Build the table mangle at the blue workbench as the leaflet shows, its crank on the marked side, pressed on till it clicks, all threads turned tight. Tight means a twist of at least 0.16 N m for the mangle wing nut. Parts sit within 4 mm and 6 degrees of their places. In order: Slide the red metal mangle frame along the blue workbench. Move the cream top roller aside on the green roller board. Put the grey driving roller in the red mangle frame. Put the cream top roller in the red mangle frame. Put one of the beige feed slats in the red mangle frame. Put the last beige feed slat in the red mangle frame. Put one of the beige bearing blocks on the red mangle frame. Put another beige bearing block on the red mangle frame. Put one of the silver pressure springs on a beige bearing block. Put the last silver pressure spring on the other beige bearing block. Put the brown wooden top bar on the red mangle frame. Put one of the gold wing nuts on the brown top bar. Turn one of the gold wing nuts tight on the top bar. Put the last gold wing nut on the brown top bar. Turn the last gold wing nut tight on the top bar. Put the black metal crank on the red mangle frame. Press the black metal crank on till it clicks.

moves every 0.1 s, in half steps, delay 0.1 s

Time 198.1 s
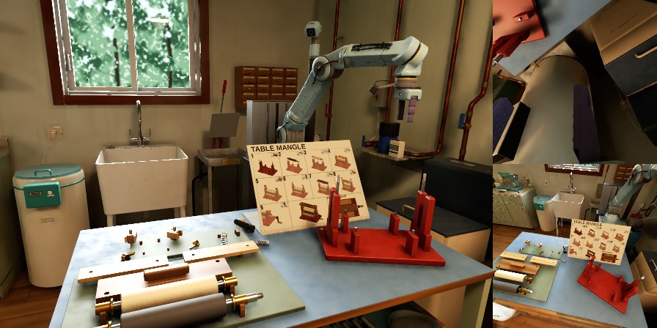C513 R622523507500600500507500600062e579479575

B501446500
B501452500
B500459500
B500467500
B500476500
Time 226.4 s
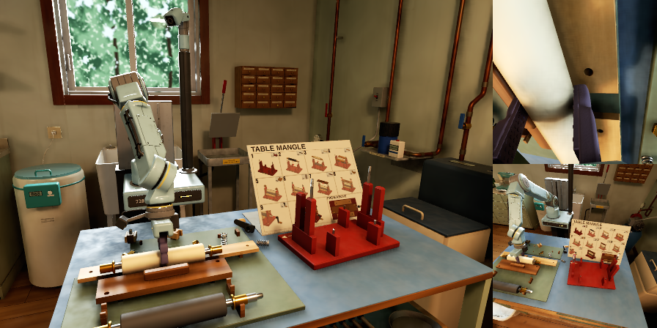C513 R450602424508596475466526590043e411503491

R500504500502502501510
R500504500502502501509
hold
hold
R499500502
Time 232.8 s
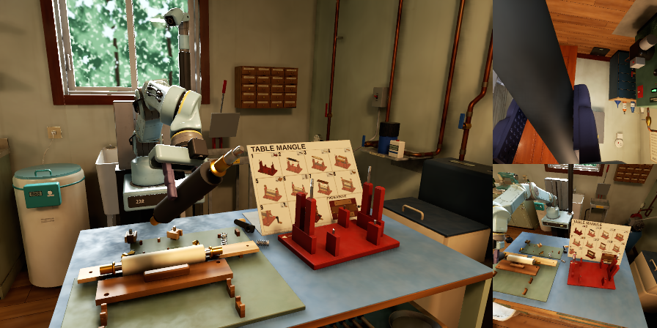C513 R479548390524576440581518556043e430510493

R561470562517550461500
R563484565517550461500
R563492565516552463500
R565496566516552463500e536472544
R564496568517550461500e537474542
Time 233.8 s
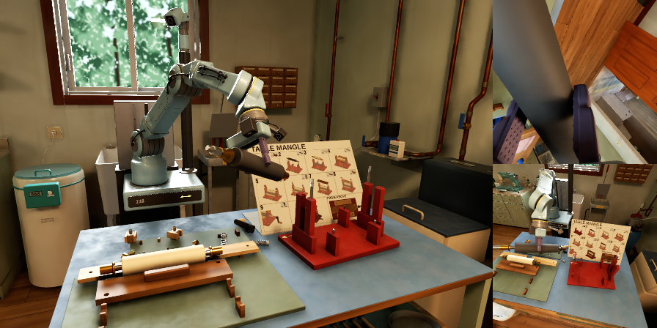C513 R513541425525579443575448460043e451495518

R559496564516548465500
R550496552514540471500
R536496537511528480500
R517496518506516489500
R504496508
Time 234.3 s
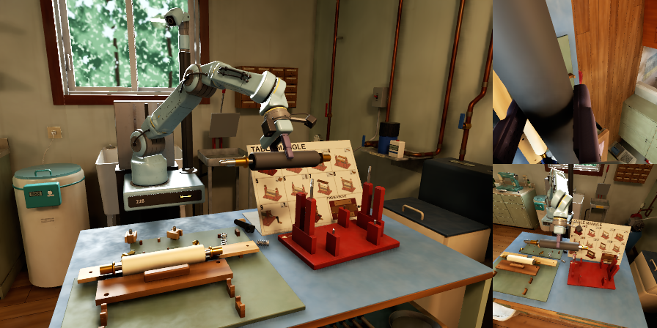C513 R528541440525579445536439429043e460495528

hold
hold
B500501500
B500509500
B500522500
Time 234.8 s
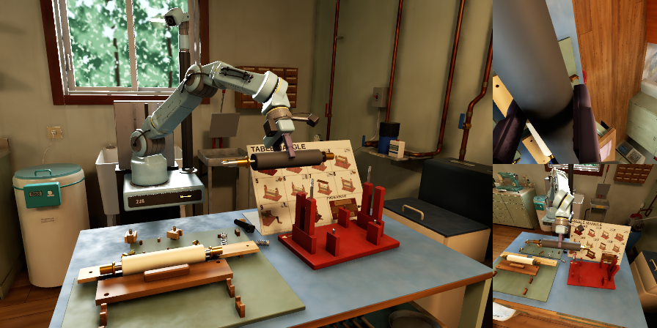C513 R529541440525579444534439428043e461495529

B500537500
R505498504500502500500 B499549500
B499554500
B500553500
B500548500
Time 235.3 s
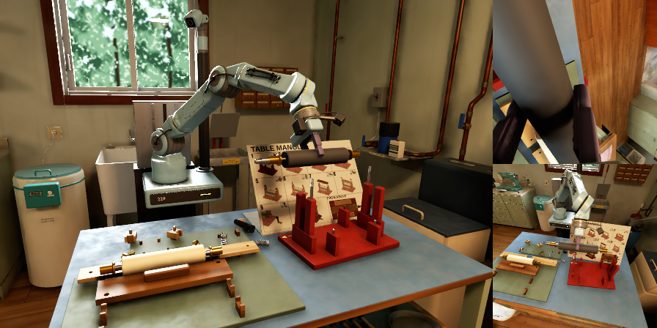C513 R551541449525579444533439428043e480495536

B500539500
B500524500
hold
hold
hold
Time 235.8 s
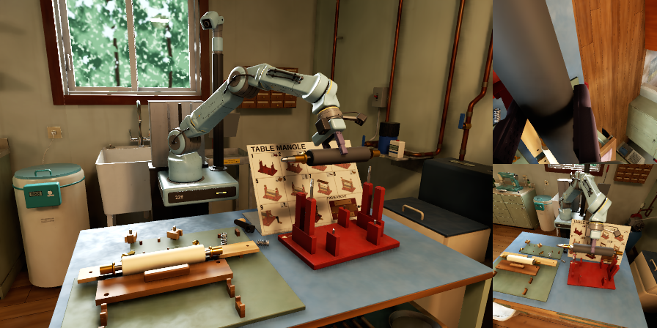C513 R564541454525579444533439428043e497495542

hold
hold
hold
R501498504
R515510518
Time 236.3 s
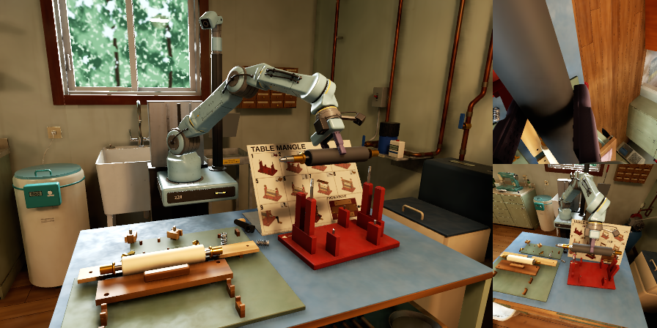C513 R563541453525579444533439428043e496495542

R530522531
R539534536
R537540535
R524548523
R511554512
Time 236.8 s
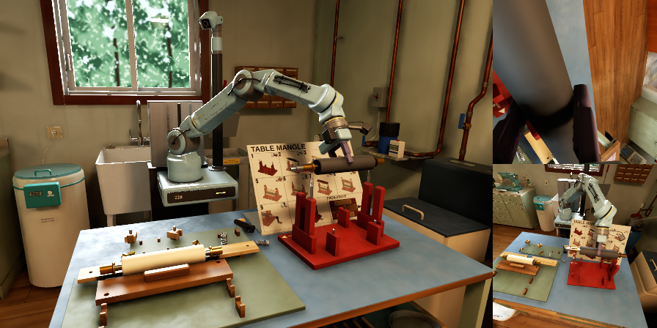C513 R572550461525579444533439428043e501498546

R503552505
R499542504
R499524504
hold
hold
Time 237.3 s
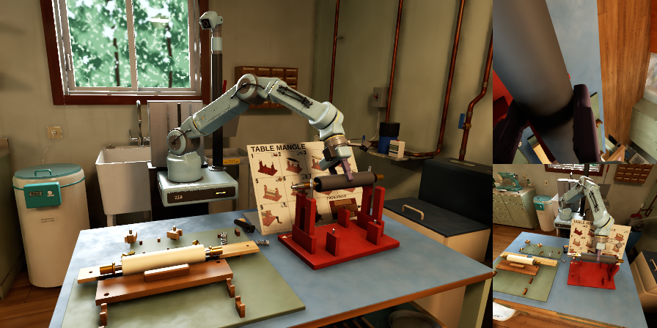C513 R573562462525579444533439428043e504502547

hold
R498496499
hold
R497496501
R497494501
hold
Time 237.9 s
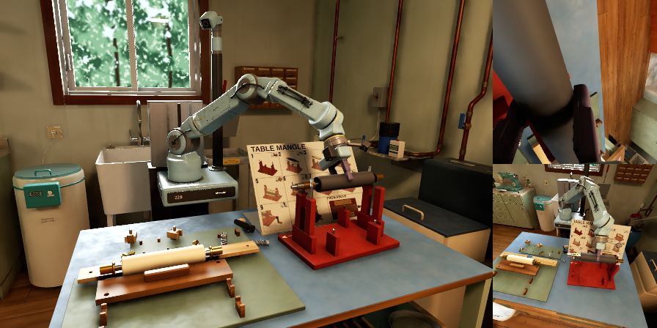C513 R573562462525579444533439428043e504501547

R498496499
hold
hold
R500504500
R499512496499498502500
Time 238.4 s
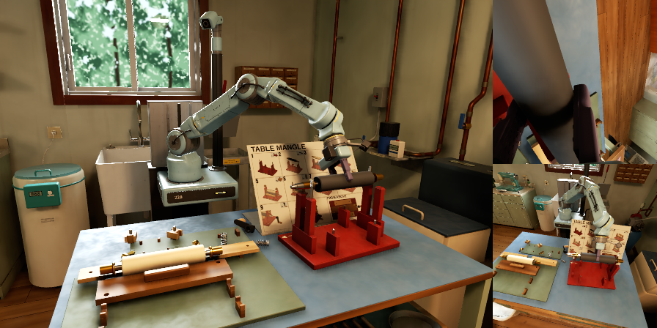C513 R572562462525579444533439428043e504501547

R499518496
R500518500
R499516504
R499514502
R501508503
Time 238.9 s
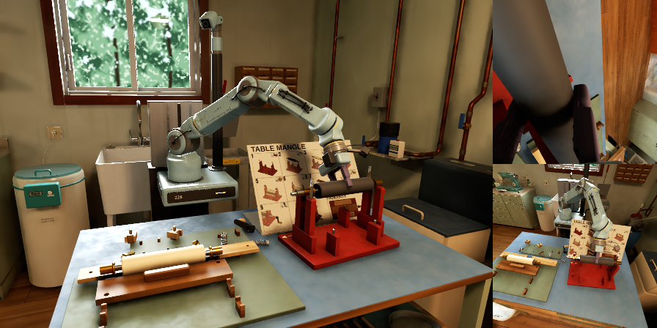C513 R572566461525579444534439428043e505503546

R501504503
hold
hold
R501516503
R501536503
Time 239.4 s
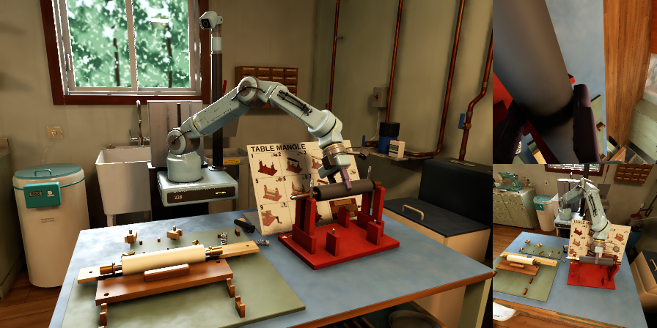C513 R572568461525579444534439428043e505504546

R504552499
R504554499
R503556499498500499500
R503554499
R503544499
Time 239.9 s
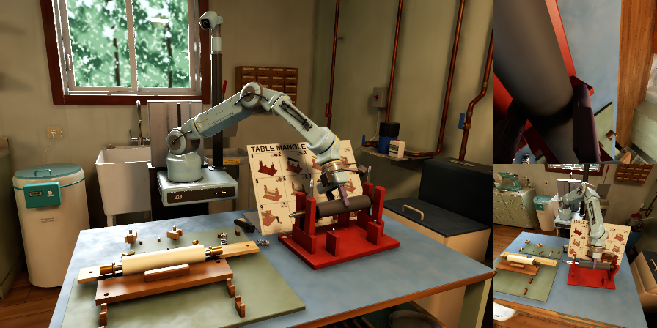C513 R572582461525579444534439428043e508509545

R503534499
R503528499
R503520499
R503508499
hold
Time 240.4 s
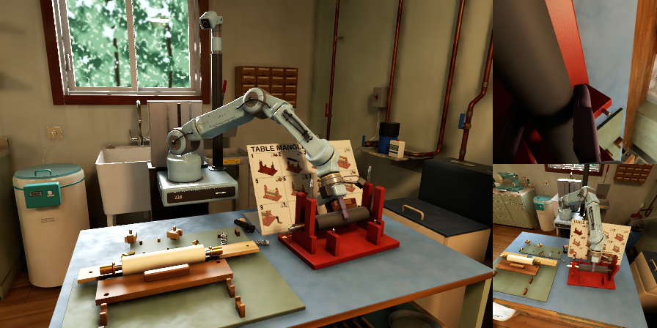C513 R572590461525579444534439428043e511514544

hold
R503502497498500499510
R503502497498500499508
R503502499500500500500
hold
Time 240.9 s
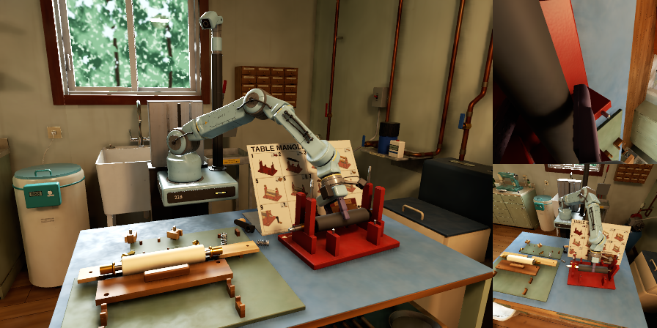C513 R573591461525579444534438429052e511514544

hold
R501500498
R500496500
R495484509
R490468518500500500509
R484450524502500501500
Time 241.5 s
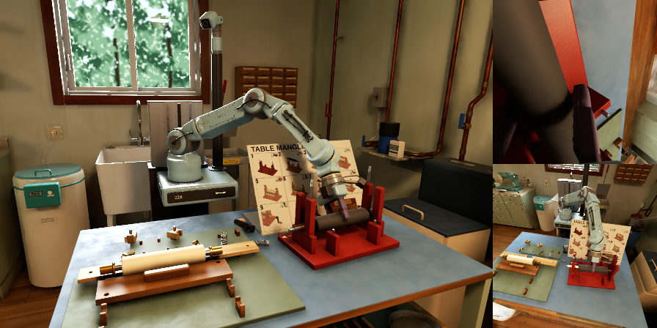C513 R572589462525579444534439429052e511513545

R479440520
R471428505506500502500
R461418489509502503500
R445408475511502504500
R434406472513502504500e434446472
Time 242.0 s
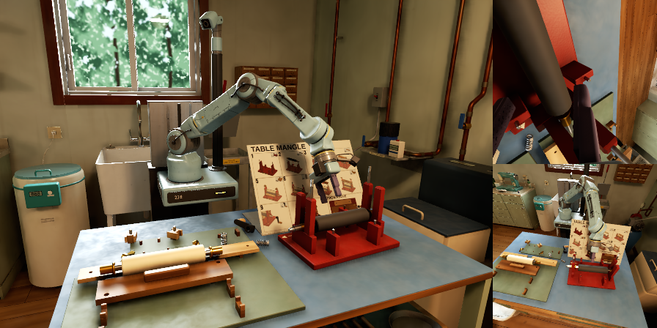C513 R565572464524581447534442426061e503499547

R416422462513502504500e429454466
R397444453513502504500
R388470450513502504500
R382484448511502504500
R381496446513502504500
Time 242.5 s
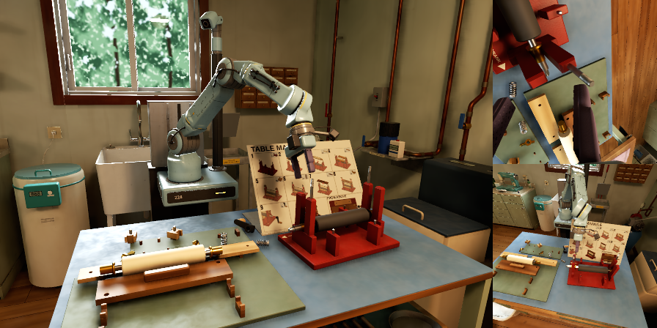C513 R541553453519588456535452419061e485487539

R379500445513502504500
R383502446513502504500
R382502448513502504500
R382502448513502504500
R380502448511502504500
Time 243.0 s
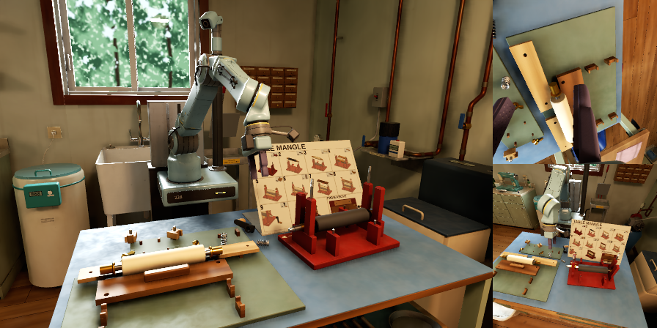C513 R509553438515593467536464414061e469486527

R379506445511502506500
R382516448513502506500
R390538451513502504500
R397560455511502504500
R415586464511502506500
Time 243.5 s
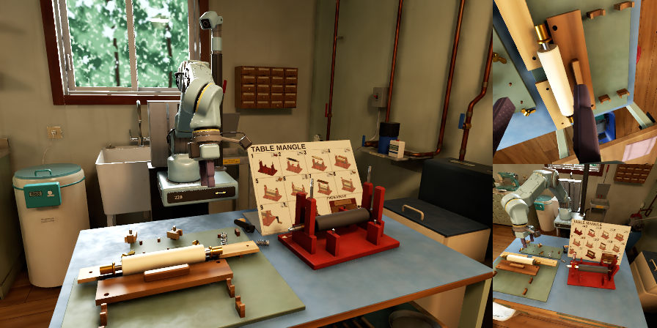C513 R477557424510597478536476410061e455494513

R437602473511504506500
R452604480511504504500
R461592485509502503500
R470574488507500504500
R482554492505500504500
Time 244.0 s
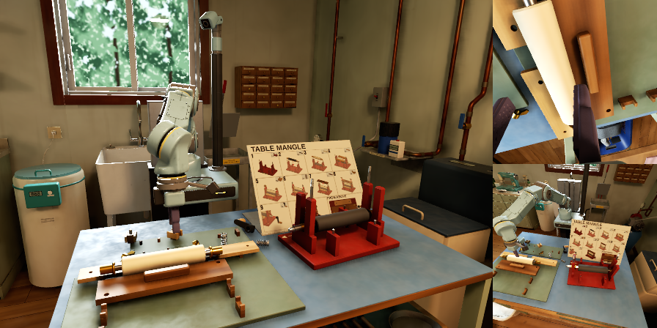C513 R460583416505599488534487407061e448511501

R491528497
hold
R500498500
hold
R498502499500500500492
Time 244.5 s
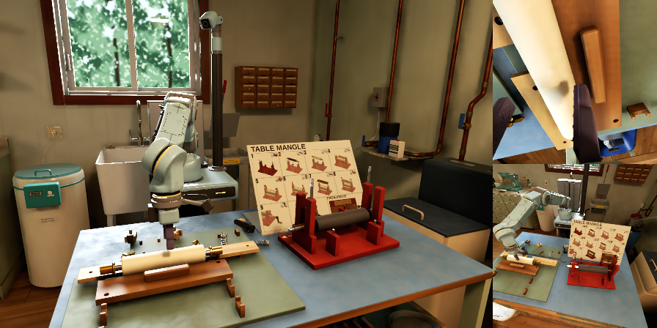C513 R457590415504599490534490407061e448517498

R492514497
R489528496
R489534494
R493532496
R497528497
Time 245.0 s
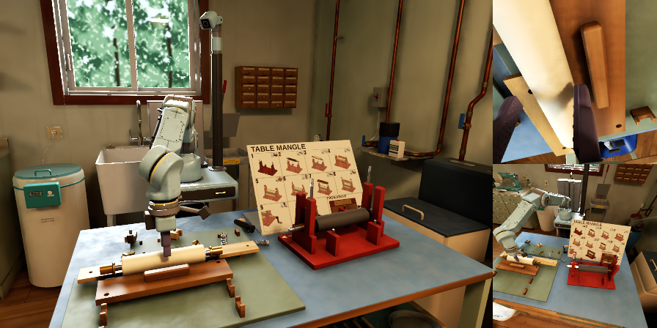C513 R455595414503599490534490407053e447520497

R499526497
R500522500
R500518500
hold
hold
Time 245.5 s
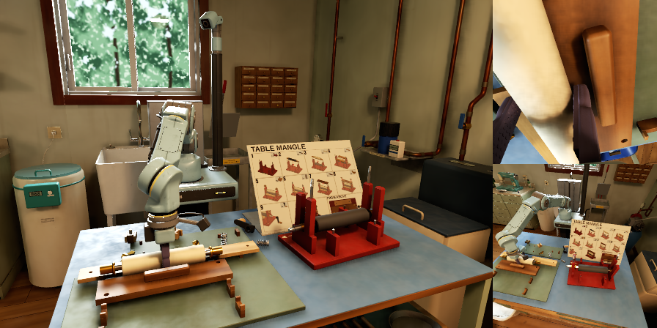C513 R455601414504599490534490407053e447523495

R500500500501500498460
R500500500501500498460
R500500500500500500460
R500500500500500500460
R500500500500500500490
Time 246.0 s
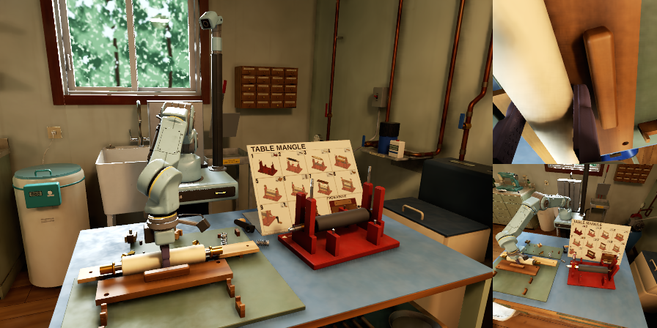C513 R455602414504599490534489407044e446523495

R500500500500500500490
R500500500500500500490
hold
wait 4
R501484498
R501464498
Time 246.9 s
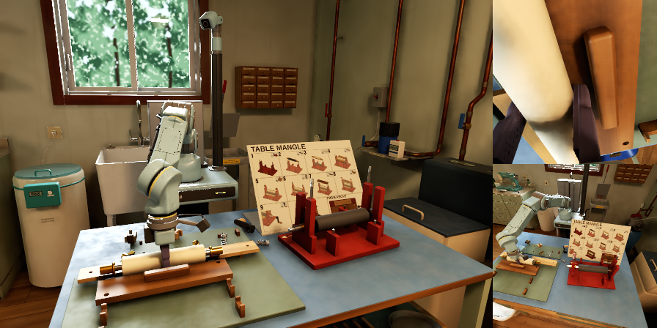C513 R455602414504599490534489407043e446523495

R500440500
R499426502
R506422502
R511424504498500499500e498464514
R519418506496498499500
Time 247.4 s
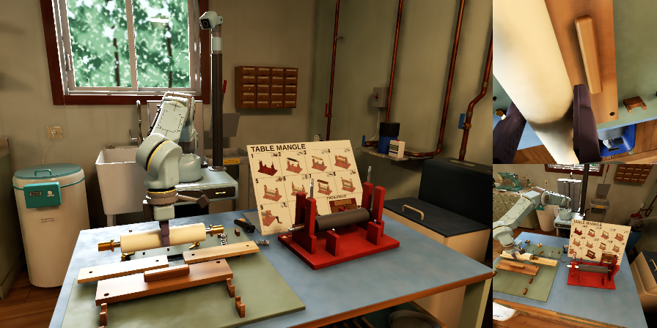C513 R456585414504599490534489407043e446517498

R524408510494498498500
R534394513494498498500
R541386516494498498500
R553392519492498497500
R568402525493498496500
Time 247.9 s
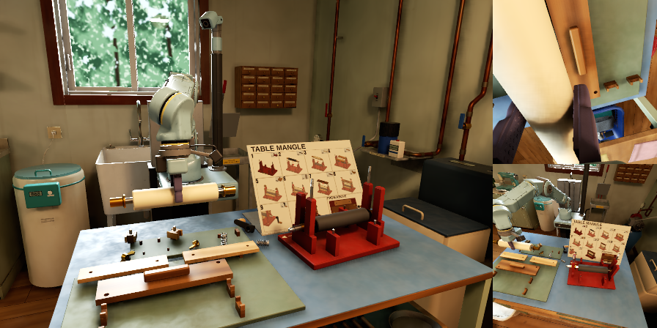C513 R464559417507599484536483408043e448504505

R587424535493498496500
R601446540492498497500
R608470542494498498500
R614484544494496498500
R610494543492496497500
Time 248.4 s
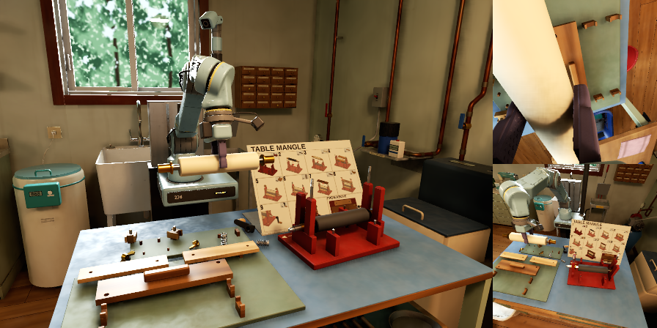C513 R490544427510597478537475410043e459493515

R613496546492498497500
R615496547492498497500
R613496546494498498500
R613496546494498498500
R612496543492496497500
